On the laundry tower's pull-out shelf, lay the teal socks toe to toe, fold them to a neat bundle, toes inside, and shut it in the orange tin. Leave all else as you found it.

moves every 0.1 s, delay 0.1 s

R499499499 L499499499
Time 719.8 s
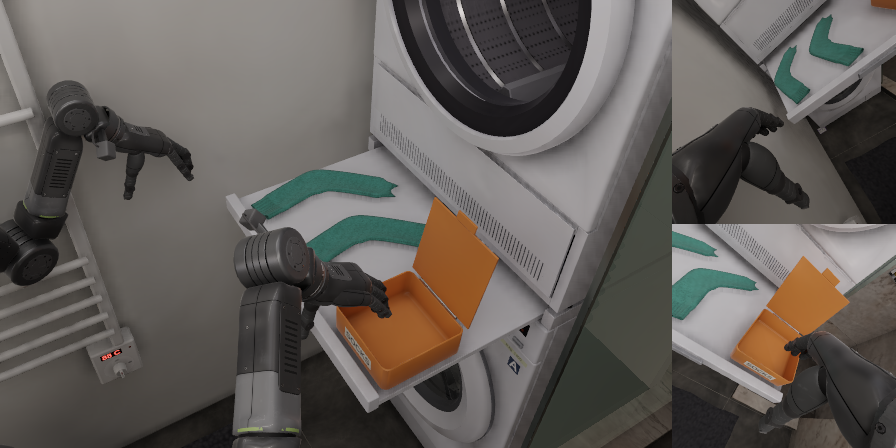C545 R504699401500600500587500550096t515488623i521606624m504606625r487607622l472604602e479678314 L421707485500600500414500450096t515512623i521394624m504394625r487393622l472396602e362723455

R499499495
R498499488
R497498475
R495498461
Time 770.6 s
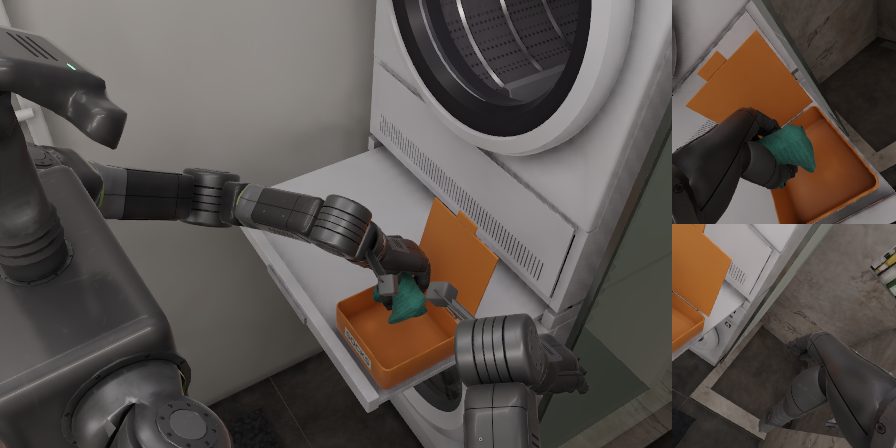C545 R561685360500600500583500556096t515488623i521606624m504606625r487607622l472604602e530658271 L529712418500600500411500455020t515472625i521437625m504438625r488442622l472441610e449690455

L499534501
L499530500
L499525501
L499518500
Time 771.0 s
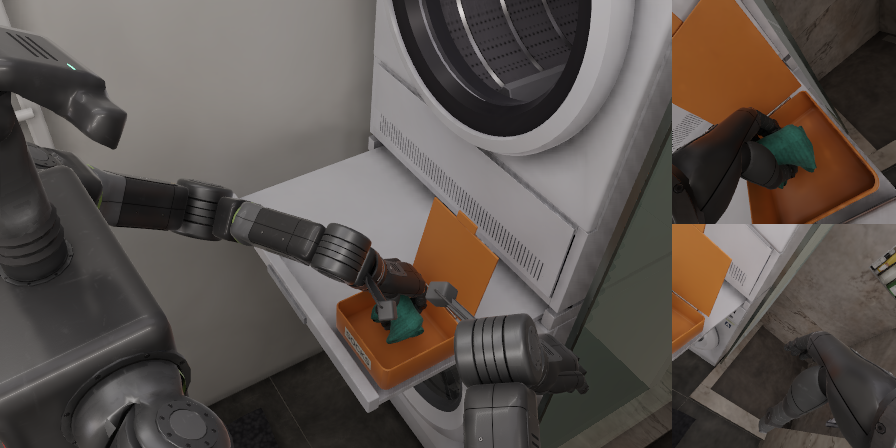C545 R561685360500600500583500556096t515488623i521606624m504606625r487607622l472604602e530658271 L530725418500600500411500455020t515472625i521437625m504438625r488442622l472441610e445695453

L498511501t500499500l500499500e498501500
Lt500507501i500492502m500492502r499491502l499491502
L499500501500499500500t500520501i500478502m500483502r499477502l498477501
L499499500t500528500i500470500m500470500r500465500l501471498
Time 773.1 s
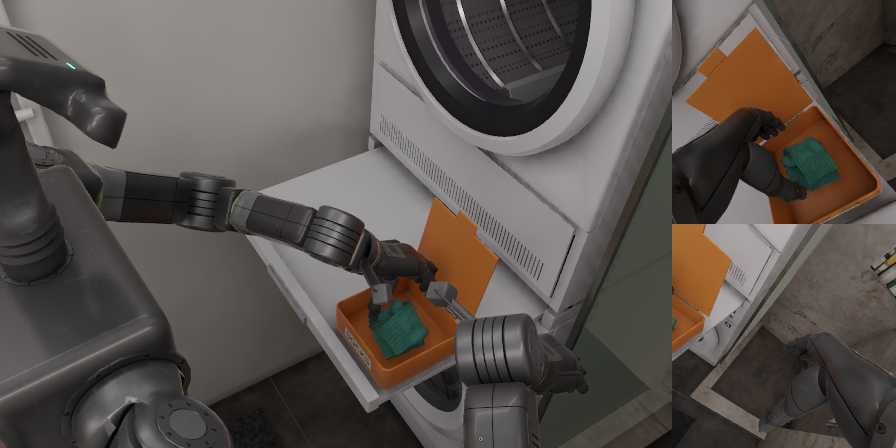C545 R561685360500600500583500556096t515488623i521606624m504606625r487607622l472604602e530658271 L530706418509600504411510456085t515503625i521403625m504403625r487403621l472402606e449688457

L506448504505502489500t500492500i500510500m500509500r500509500l500513504e512480505
L512450506504501491500t500489500i500513500m500512500r500513500e514477504
L516452508503501493500t500489500i500506500m500511500r500506500
L519454510503500494500t500497500i500505500m500505500r500505500
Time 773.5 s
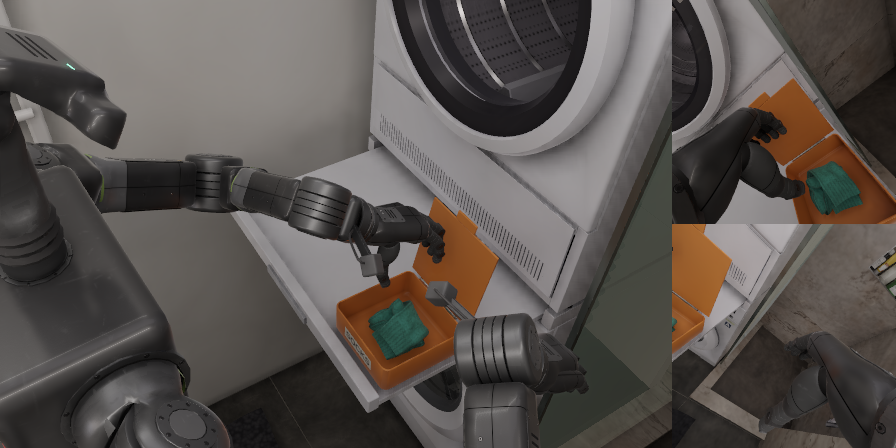C545 R561685360500600500583500556096t515488623i521606624m504606625r487607622l472604602e530658271 L533687420522597510412524459065t515494625i521415625m504413625r488414621l472415610e454679458

L522457512503500494500t500497500m500503500r500503500
L523464513503500494500m500501500
L526479515502500495500t501488499i500506500m500504499
L528492516t500498500i500500501m500501500
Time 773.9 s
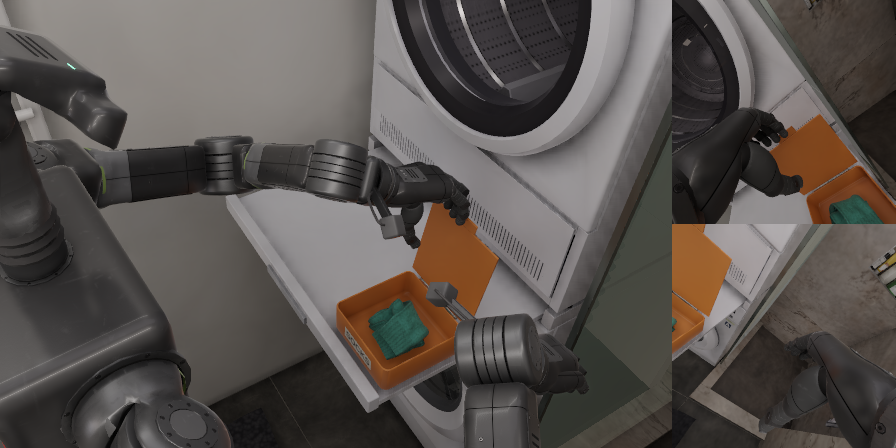C545 R561685360500600500583500556096t515488623i521606624m504606625r487607622l472604602e530658271 L543672424529595514414532460057t515490625i521418625m504418625r488417621l472415610e459671458

L523503515i500499500m500499500
L515505511
L507503505m500499500
hold
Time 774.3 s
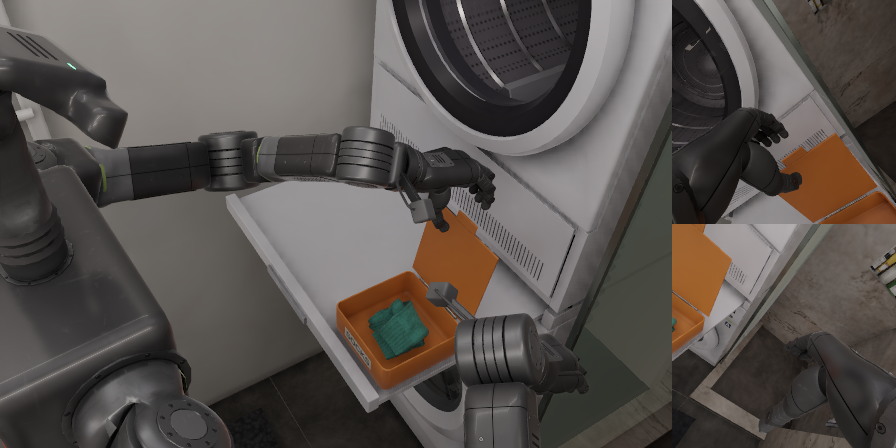C545 R561685360500600500583500556096t515488623i521606624m504606625r487607622l472604602e530658271 L551673429530594514415533460055t515488625i521418625m504418625r488417621l472415610e460671457

hold
L498499500
hold
L499503501
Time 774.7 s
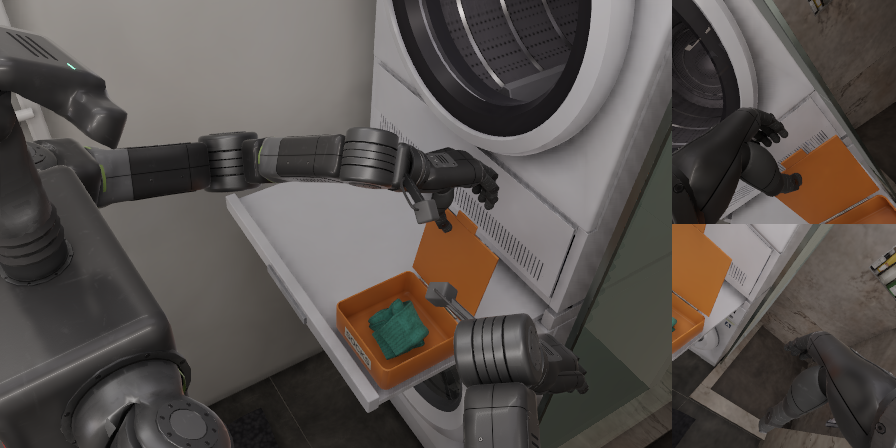C545 R561685360500600500583500556096t515488623i521606624m504606625r487607622l472604602e530658271 L552673429531594514415534460056t515488625i521418625m504418625r488417621l472415610e460671457

L500508502
L498516501e495507502
L495523499e492512502
L487524494501500499500t500495500i500506500m500505500r500506500l501504500e489516502
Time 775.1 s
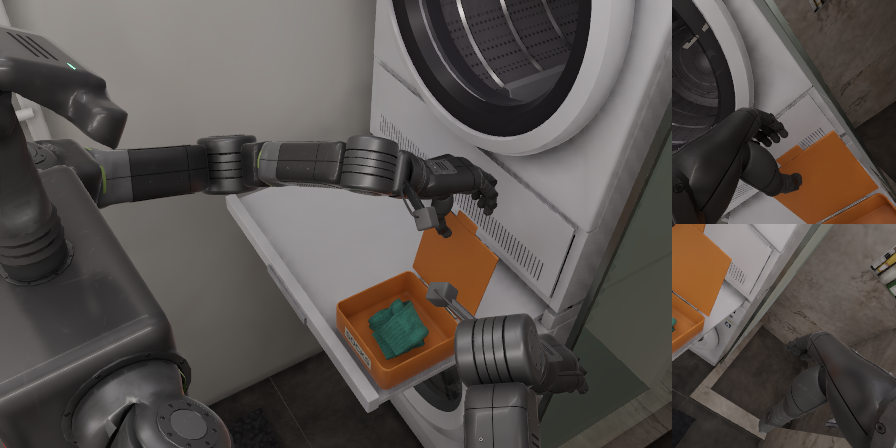C545 R561685360500600500583500556096t515488623i521606624m504606625r487607622l472604602e530658271 L552678429531594515415534460056t515488625i521418625m504418625r488417621l472415610e458674458

L476518487501500498500t500489500i500511500m500511500r500511500l501510500e488517502
L467512482501500497500t500488500i500511500m500512500r500512500l500510499e487517503
L462509479501500497500t500495499i500502500m500501500r500505500e487516502
L461511479501500497500t501484496i500508498m500503499r500503500l500504500e487517500
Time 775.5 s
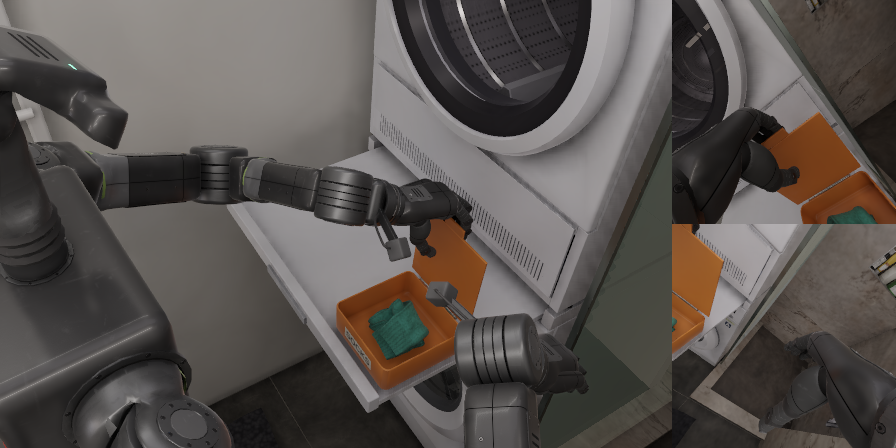C545 R561685360500600500583500556096t515488623i521606624m504606625r487607622l472604602e530658271 L541685423534593516416537460034t515477625i521428625m504428625r488429621l472426609e453681459

L461515478502500497500t500498500i500502500m500503500e486518499
L463522479502500497500t501491498i500506499m500504499e485521498
L465526480501500497500t499506502i500498501m500500501e484521497
L468531483501500497500i500499501m500500501
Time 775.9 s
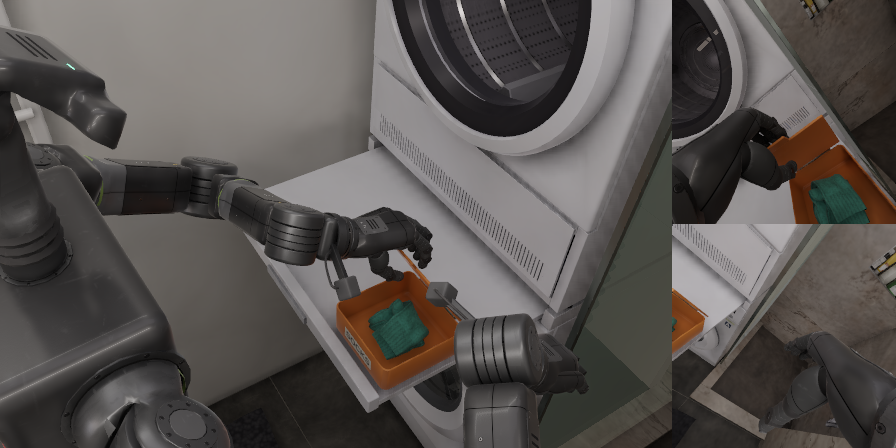C545 R561685360500600500583500556096t515488623i521606624m504606625r487607622l472604602e530658271 L527692415538591518418542461024t516470623i521433625m504430625r488430621l473428609e447688458

L472535485501500497500
L476537487502500497500t500502500m500501500
L480537489e480518496
L481532491501500498500e483514497
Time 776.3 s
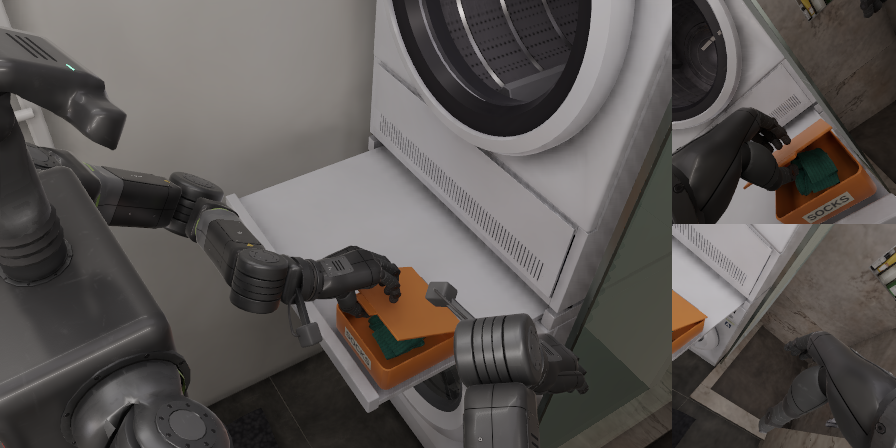C545 R561685360500600500583500556096t515488623i521606624m504606625r487607622l472604602e530658271 L518706410542589520420546462030t515476624i521431626m504430626r488430621l473428609e439697457

L482525491
L482518492
L485514493
L489513496
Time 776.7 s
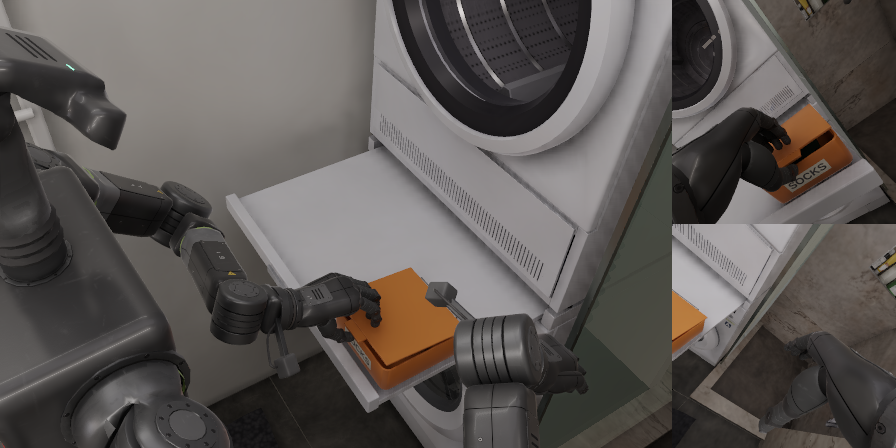C545 R561685360500600500583500556096t515488623i521606624m504606625r487607622l472604602e530658271 L511715406543588520420547462030t515476624i521431626m504431625r488430621l473428609e434701456

L494514498
L497513500
L498512500
L499509501
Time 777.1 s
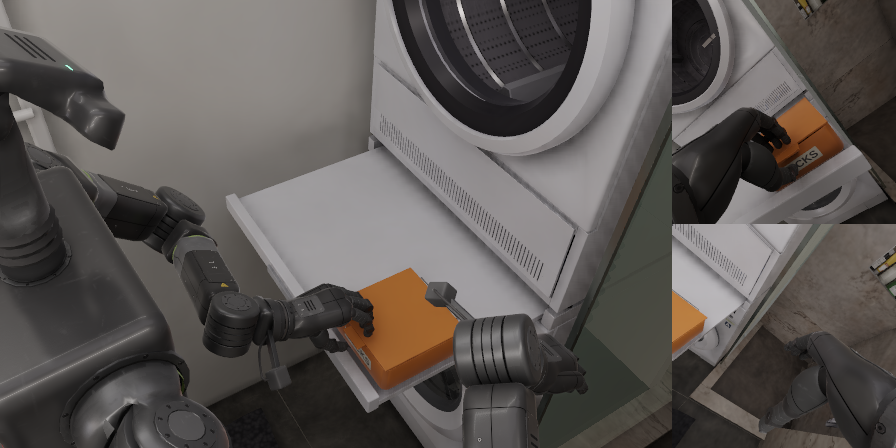C545 R560685360500600500583500556096t515488623i521606624m504606625r487607622l472604602e530658271 L510718405544588521421548462032t515476624i521430626m504428625r488430621l473428609e431703455

L499508501m500504499
Li500502499
Lm501506500
Lm501507500
L499506501i500503500m501507500
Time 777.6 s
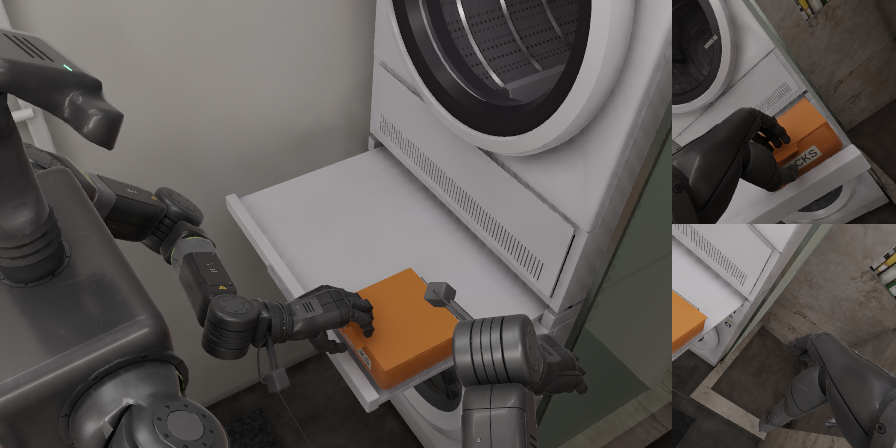C545 R560685360500600500583500556096t515488623i521606624m504606625r487607622l472604602e530658271 L510718405545587521421549462032t515476624i521430625m504427625r488430621l473428609e431703455

L500502501m500508500
L500497501e505496501
L501485502m500509499e509493502
L501473504499500502500t500503500i500497500m500505498r500497500l500497500e512490503
L502462509498500503500t500509500i500490500m500491500r500491500l500491500e514487505
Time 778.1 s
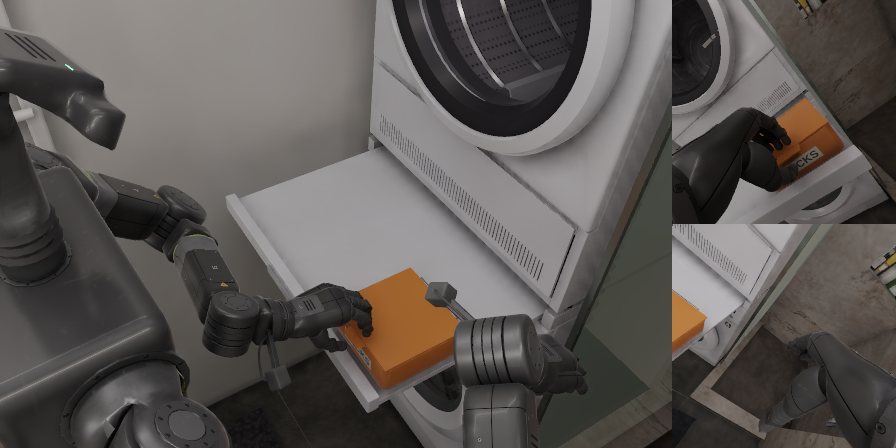C545 R561685360500600500583500556096t515488623i521606624m504606625r487607622l472604602e530658271 L510715406543588521420547462027t515476624i521432625m504435625r488430621l473428609e434701456

L503460514497500506500t500514500i500485500m500485500r500487500l500488500e515484508
L504459521497500507500t500512500i500488500m500484501r500489500e515481511
L505461523497500508500m500490500l500495500e514480512
L504469520497500506500l500496500e511483509
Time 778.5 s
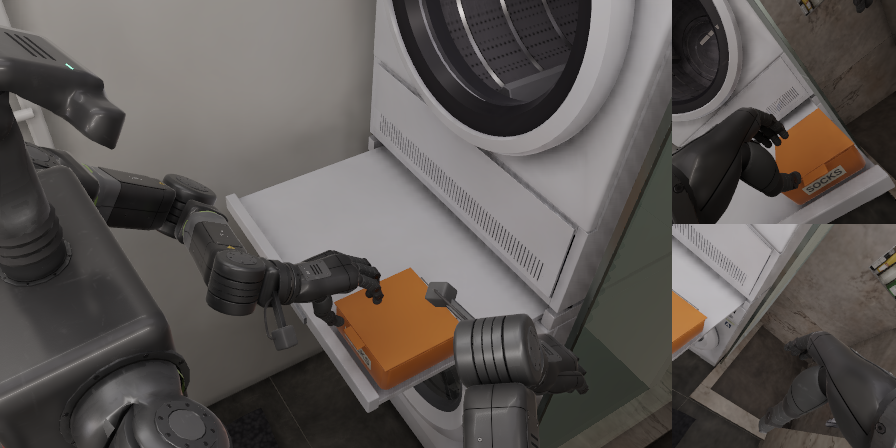C545 R561685360500600500583500556096t515488623i521606624m504606625r487607622l472604602e530658271 L511700411536592517417540461056t515489624i521417625m504419625r488417621l473416610e439694460

L502478513498500504500m500498500
L500489506499500502500
hold
hold
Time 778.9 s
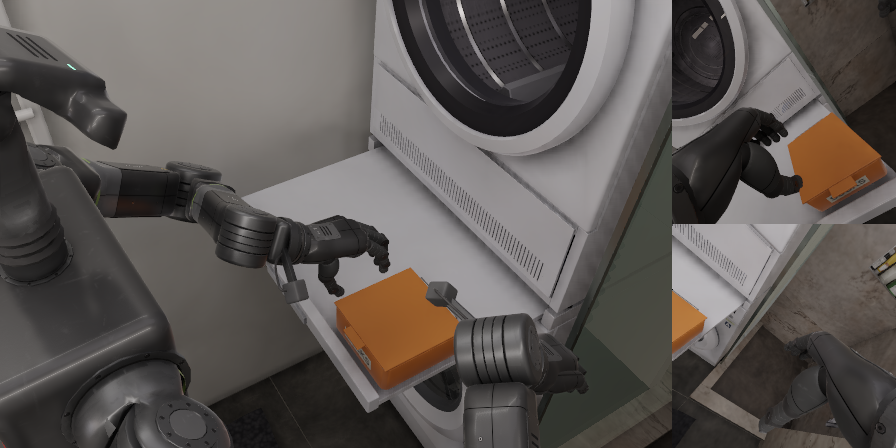C545 R561685360500600500583500556096t515488623i521606624m504606625r487607622l472604602e530658271 L512693416531594515415534460060t515491624i521416625m504416625r488416621l472413610e441691461

hold
hold
hold
hold
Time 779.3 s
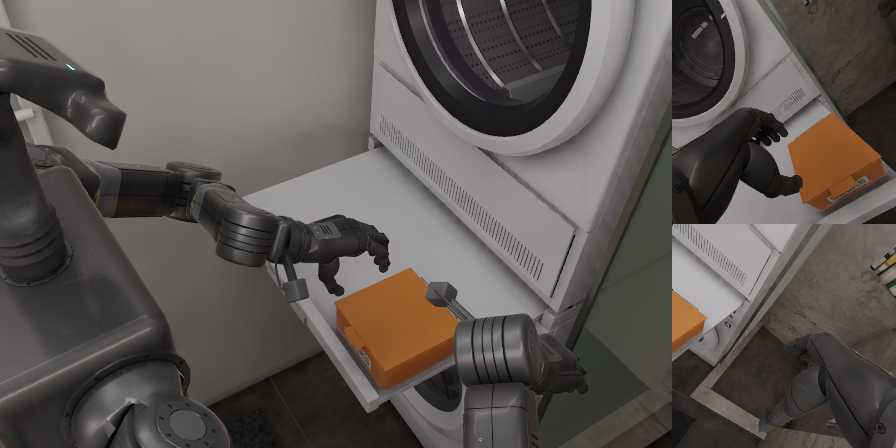C545 R561685360500600500583500556096t515488623i521606624m504606625r487607622l472604602e530658271 L512693416531594515415534460060t515491624i521416625m504416625r488416621l472413610e441691461

hold
L499499501
hold
hold
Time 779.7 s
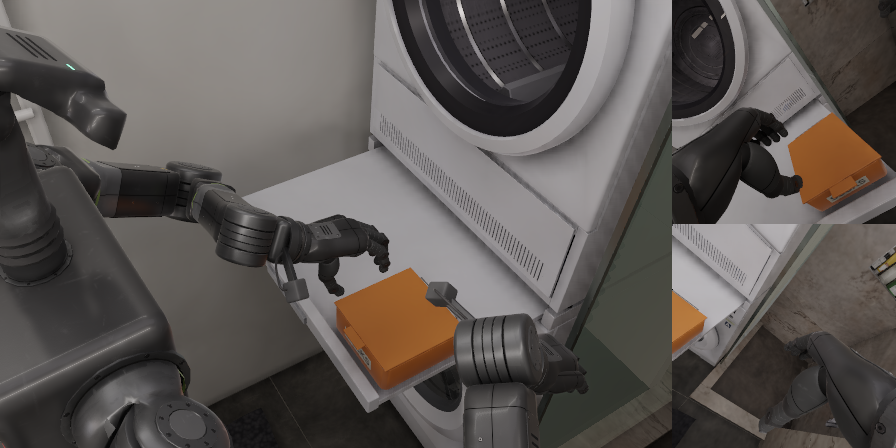C545 R561685360500600500583500556096t515488623i521606624m504606625r487607622l472604602e530658271 L512693416531594515415534460060t515491624i521416625m504416625r488416621l472413610e441691461

done
